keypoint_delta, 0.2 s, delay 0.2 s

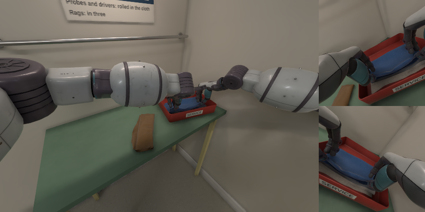R 259 377 637, -9 99 14, -33 -16 93, 8, tips 22 44 153, 29 72 154, 6 74 154. L 87 376 578, 7 98 20, 32 17 -93, 8, tips 22 -45 153, 30 -72 154, 6 -74 154. Base. Head -17 33. Camera 438, 0 54 84, 100 0 0

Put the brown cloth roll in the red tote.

R499498502507502481499502501t500494500i500506500m500504500 L500498501506502481499502501t500506500i500495500m500496500 B500500500
